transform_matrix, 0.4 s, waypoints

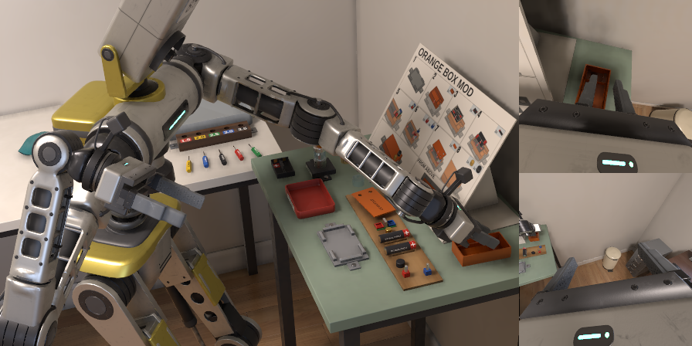R 310 -381 1251, 93 2 -37, 18 -90 39, 110. L 708 111 897, 66 40 -64, 52 -86 0, 30. Base. Camera 772 -1229 1910, -32 78 -54, 94 32 -9
right matrix: 0.326 0.182 0.928 0.310 0.433 -0.901 0.025 -0.381 0.840 0.393 -0.373 1.251; gripper: 0.110
left matrix: 0.549 0.518 0.656 0.708 0.332 -0.855 0.398 0.111 0.767 0.000 -0.642 0.897; gripper: 0.030
base: 0.000 0.000 0.000

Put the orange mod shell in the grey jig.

right matrix: 0.326 0.182 0.928 0.310 0.433 -0.901 0.025 -0.381 0.841 0.393 -0.373 1.251
left matrix: 0.553 0.509 0.660 0.708 0.328 -0.861 0.388 0.105 0.766 0.002 -0.643 0.891; gripper: 0.015
